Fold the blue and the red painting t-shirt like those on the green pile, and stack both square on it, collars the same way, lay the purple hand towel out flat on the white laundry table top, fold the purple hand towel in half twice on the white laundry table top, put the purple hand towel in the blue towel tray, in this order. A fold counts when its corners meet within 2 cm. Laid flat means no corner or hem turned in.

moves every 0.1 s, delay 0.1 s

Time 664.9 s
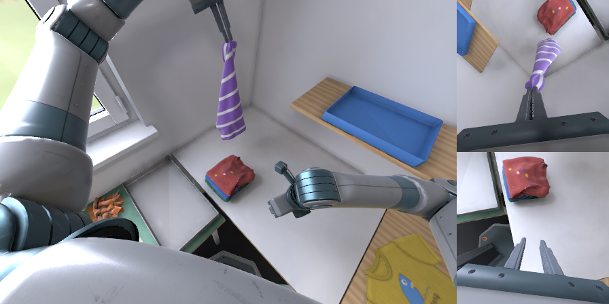C552 R543647300496598519592496539037e628595284 L500555414530588536407536489003e414535354 E518552

hold
hold
hold
hold
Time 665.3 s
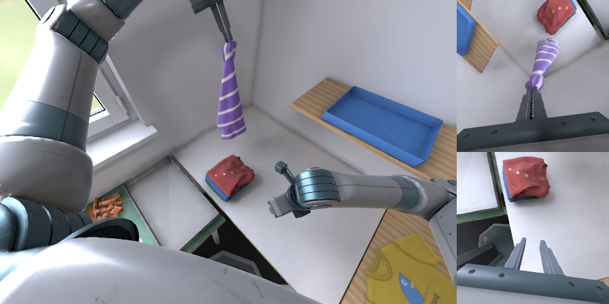C552 R543647300496598519592496539037e628595284 L500555414530588536407536489003e414535354 E518552

hold
hold
hold
hold
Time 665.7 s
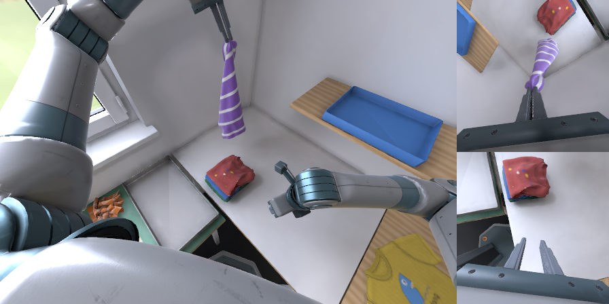C552 R543647300496598519592496539037e628595284 L500555414530588536407536489003e414535354 E518552

hold
hold
hold
hold
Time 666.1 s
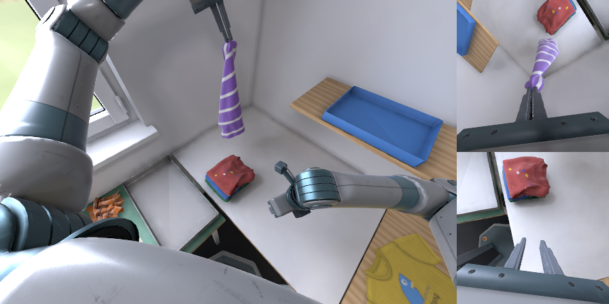C552 R543647300496598519592496539037e628595284 L500555414530588536407536489003e414535354 E518552

hold
hold
hold
hold
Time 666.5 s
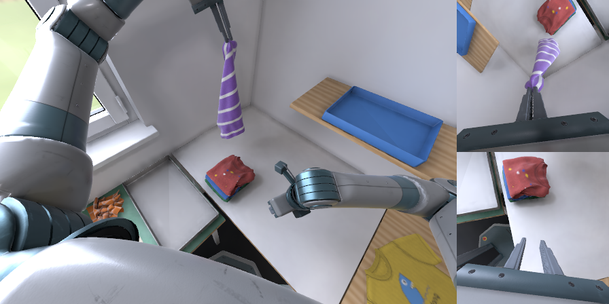C552 R543647300496598519592496539037e628595284 L500555414530588536407536489003e414535354 E518552

hold
hold
hold
hold
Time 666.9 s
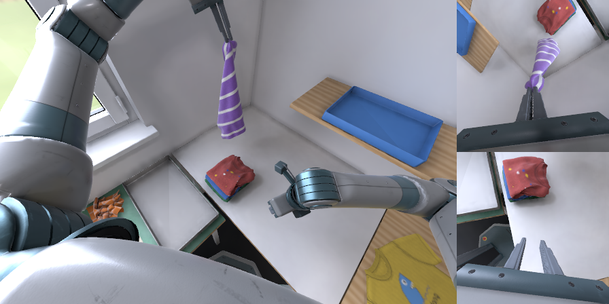C552 R543647300496598519592496539037e628595284 L500555414530588536407536489003e414535354 E518552

hold
hold
hold
hold
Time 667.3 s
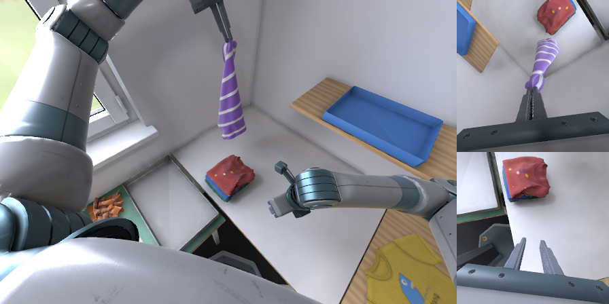C552 R543647300496598519592496539037e628595284 L500555414530588536407536489003e414535354 E518552

hold
hold
hold
hold
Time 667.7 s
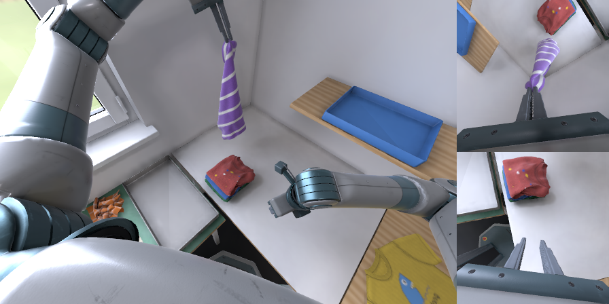C552 R543647300496598519592496539037e628595284 L500555414530588536407536489003e414535354 E518552

hold
hold
hold
hold
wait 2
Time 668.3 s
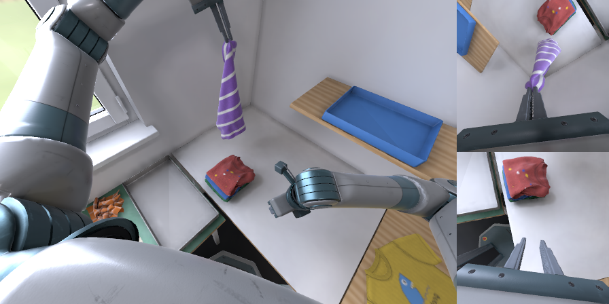C552 R543647300496598519592496539037e628595284 L500555414530588536407536489003e414535354 E518552

hold
hold
hold
hold
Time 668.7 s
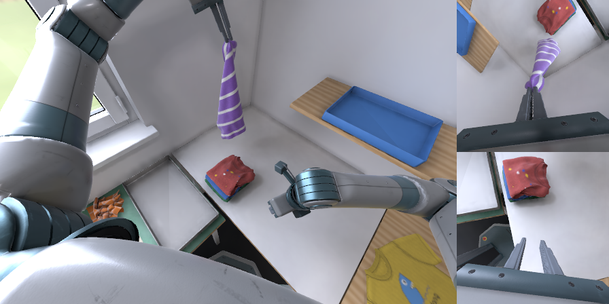C552 R543647300496598519592496539037e628595284 L500555414530588536407536489003e414535354 E518552

hold
hold
hold
hold
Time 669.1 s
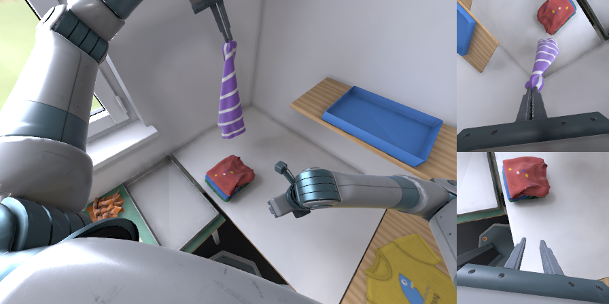C552 R543647300496598519592496539037e628595284 L500555414530588536407536489003e414535354 E518552

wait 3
L501498495501501501500
L501498491501503502500
L501497487501504503500
L501497485501505503500
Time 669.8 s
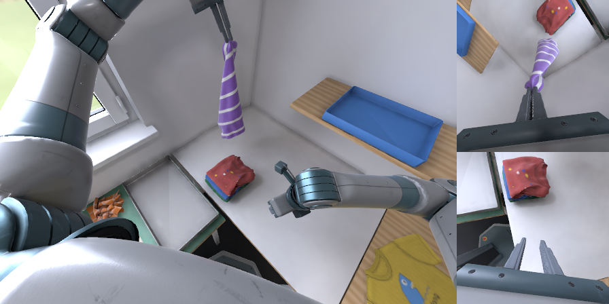C552 R543647300496598519592496539037e628595284 L500555413529588537407535491003e414535354 E518552

L501497483501506504500
L501498481501507504500
L501497478501509505500
L501497475501510506500
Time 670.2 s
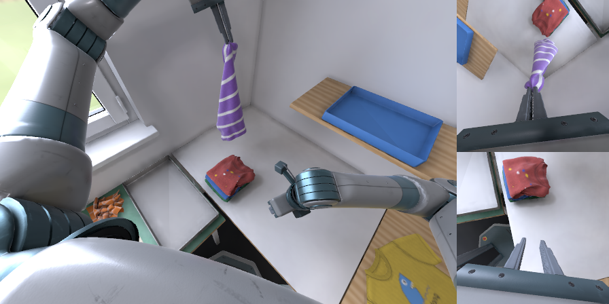C552 R543647300496598519592496539037e628595284 L500554408528589536405531498003e413534353 E518552

L501497472501512507500
L502498469502513507500
L502498466502514508500
L501498463502515509500
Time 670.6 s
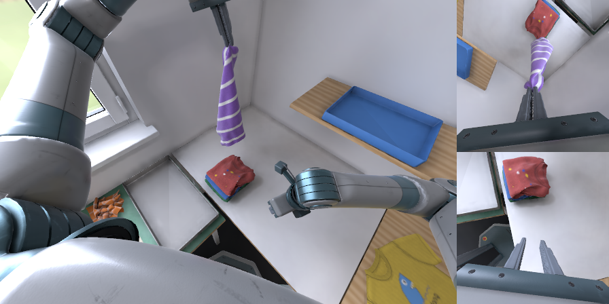C552 R543647300496598519592496539037e628595284 L501554400526590534403524510003e413533353 E518552

L501498460502516510500
L501498458503517510500e498484496
L501499457502518510500e497478494
L500499456502518510500
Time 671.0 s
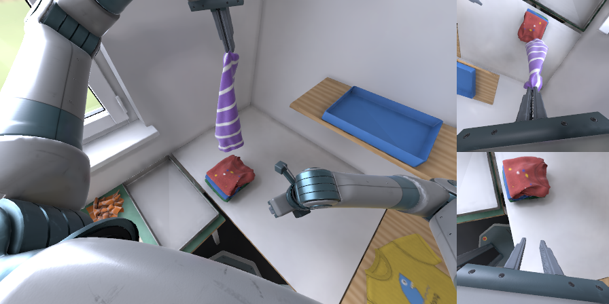C552 R543647300496598519592496539037e628595284 L501553388522592533405513528003e412531352 E518552

L500500456500518510500e501483496
L500501456500518510500e501480495
L499502458499518510500e502480495
L499502459499517509500e503485497
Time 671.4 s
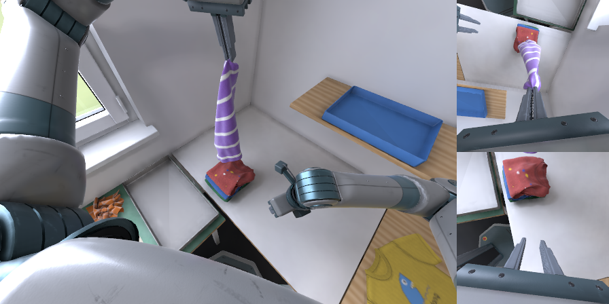C552 R543646301496598519592496539037e629595284 L501554374518594530412502547003e411523350 E518552

L498503462499516508500e503485496
L498503464500515508500e503483495
L498503468500514507500e503484495
L498503471500512507500
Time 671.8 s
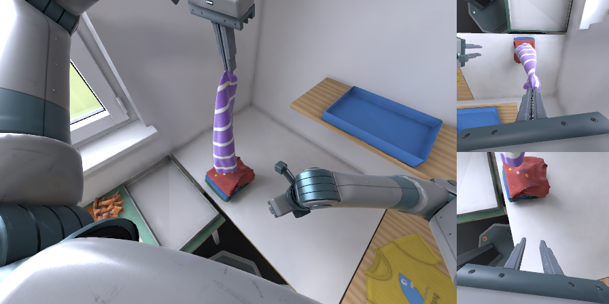C552 R543647301496598519592496539037e628596284 L501555361514595527423493563003e411517348 E518552

L498502474499511506500
L499502477499509505500
L499502480500508504500
L499502483500507504500
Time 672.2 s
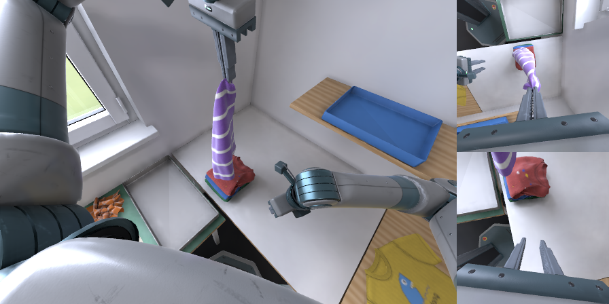C552 R543647301496598519592496539037e628595284 L500556353511596525432488573003e413514348 E518552

L499501485500507503500
L499501487500506503500
L499500490
hold
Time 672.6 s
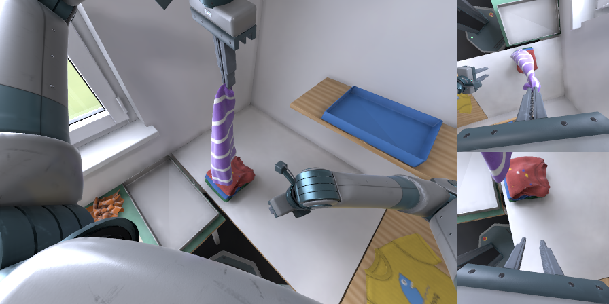C552 R543647301496598519592496539037e628595284 L500557348509596525439486578003e414513348 E518552

hold
hold
hold
B500500498
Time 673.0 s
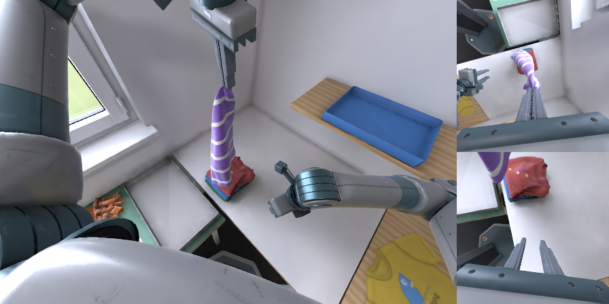C552 R543647301496598519592496539037e628596284 L500557347508597525440485578003e414513348 E518552

B500500490
B499499475
B499499460
B498498447
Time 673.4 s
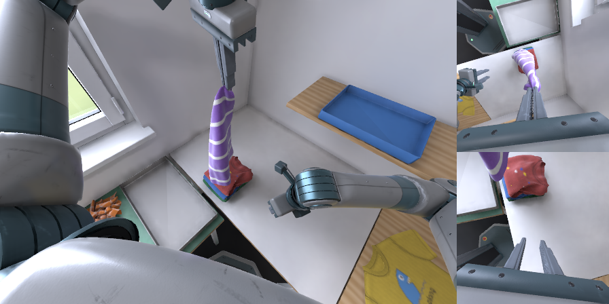C552 R544647300497598519592496539037e629596284 L500557346509597525440485578003e415513348 E518552

B498498437
L502499498 B498498430
B498498428
B498498429
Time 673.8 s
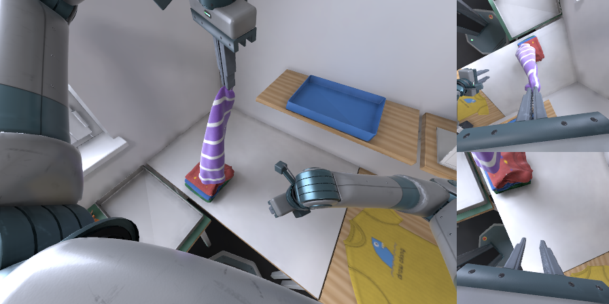C552 R543647301496598519592496539037e628595284 L500557346508597525440485578003e414513348 E518552

B498498434
B498499442
B498499454
B499499468
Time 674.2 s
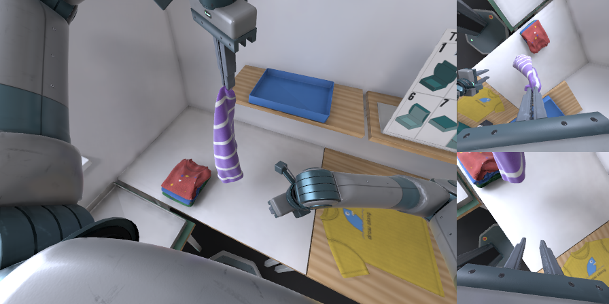C552 R543647301496598519592496539037e628596284 L500557347508597525440485578003e414513348 E518552

B500499484
hold
hold
hold
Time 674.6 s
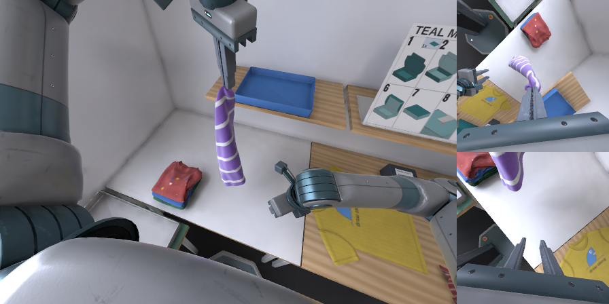C552 R543647301496598519592496539037e628596284 L500557347508597525440485578003e414513348 E518552

hold
hold
hold
hold
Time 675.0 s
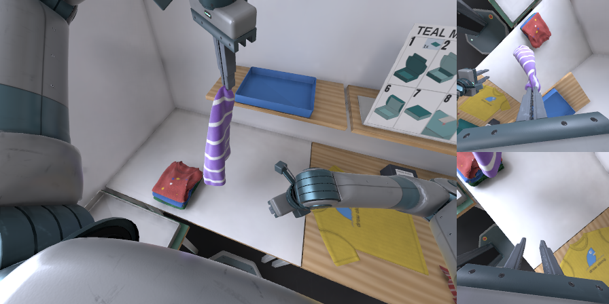C552 R543647301496598519592496539037e629596284 L500557347508597525440485578003e415513348 E518552

hold
hold
hold
hold
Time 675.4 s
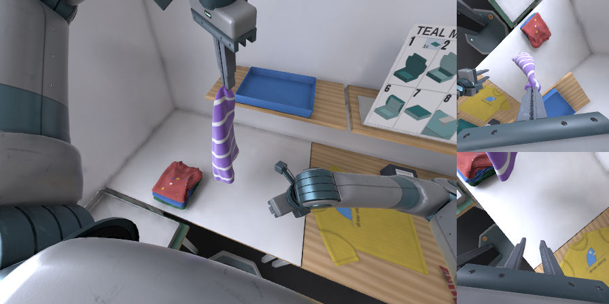C552 R543647301496598519592496539037e628596284 L500557347508597525440485578003e415513348 E518552

hold
hold
hold
hold
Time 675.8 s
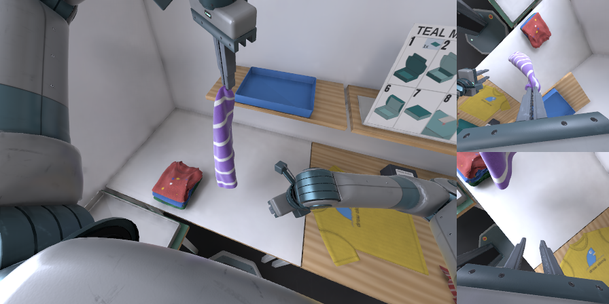C552 R543647301496598519592496539037e628596284 L500557347508597525440485578003e415513348 E518552

hold
hold
hold
hold
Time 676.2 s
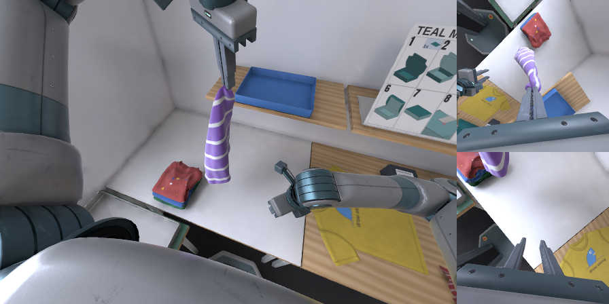C552 R543647301496598519592496539037e628596284 L500557347508597525440485578003e415513348 E518552

hold
hold
hold
hold
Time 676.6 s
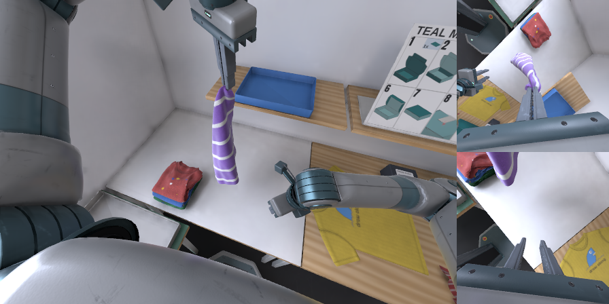C552 R543647301496598519592496539037e628596284 L500557347508597525440485578003e415513348 E518552

hold
hold
hold
hold
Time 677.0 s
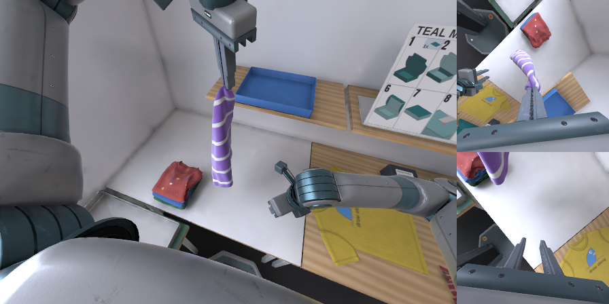C552 R543647301496598519592496539037e628596284 L500557347508597525440485578003e415513348 E518552

hold
hold
hold
hold
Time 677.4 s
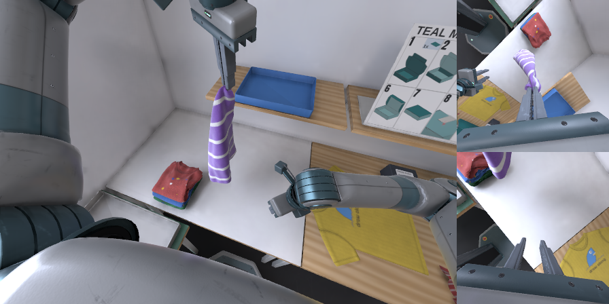C552 R543647301496598519592496539037e628596284 L500557347508597525440485578003e415513348 E518552

hold
hold
hold
hold
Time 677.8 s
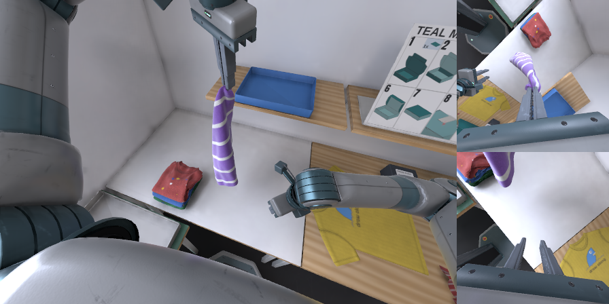C552 R543647301496598519592496539037e628596284 L500557347508597525440485578003e415513348 E518552

hold
hold
hold
hold
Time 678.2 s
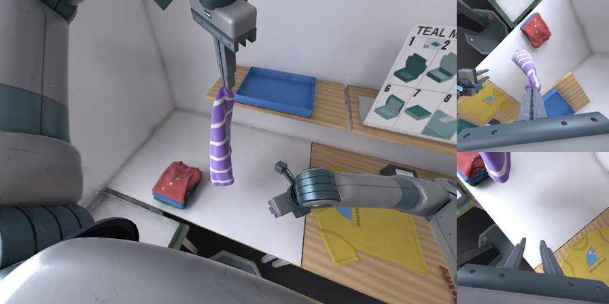C552 R543647301496598519592496539037e628596284 L500557347508597525440485578003e415513348 E518552

hold
hold
hold
hold
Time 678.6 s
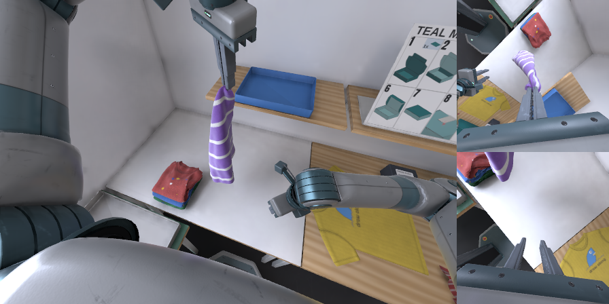C552 R543647301496598519592496539037e628596284 L500557347508597525440485578003e415513348 E518552

hold
hold
hold
hold
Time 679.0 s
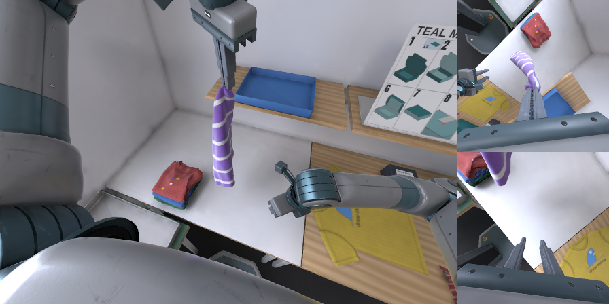C552 R543647301496598519592496539037e628596284 L500557347508597525440485578003e415513348 E518552

hold
hold
hold
hold
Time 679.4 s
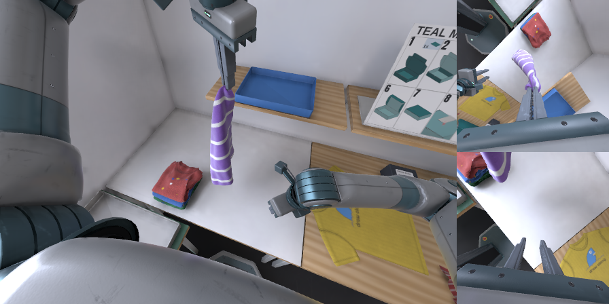C552 R543647301496598519592496539037e628596284 L500557347508597525440485578003e415513348 E518552

hold
hold
hold
hold
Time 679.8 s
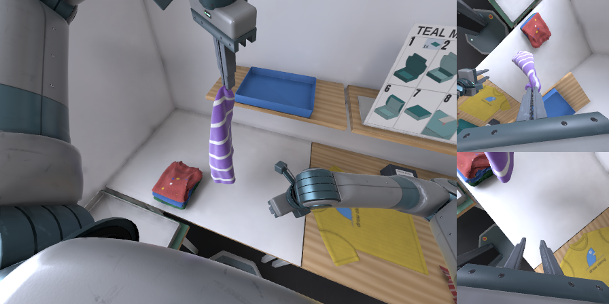C552 R543647301496598519592496539037e628596284 L500557347508597525440485578003e415513348 E518552

hold
hold
hold
hold
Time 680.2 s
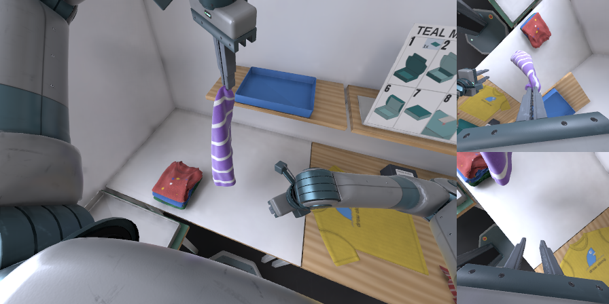C552 R543647301496598519592496539037e628596284 L500557347508597525440485578003e415513348 E518552

hold
hold
hold
hold
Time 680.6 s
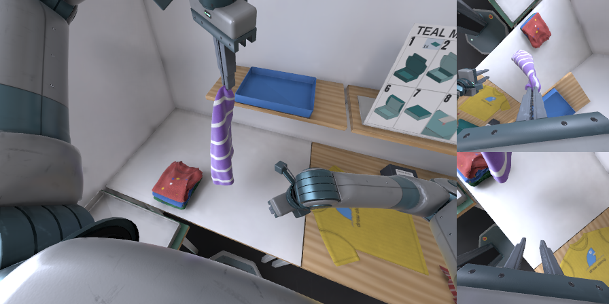C552 R543647301496598519592496539037e628596284 L500557347508597525440485578003e415513348 E518552

hold
hold
hold
hold
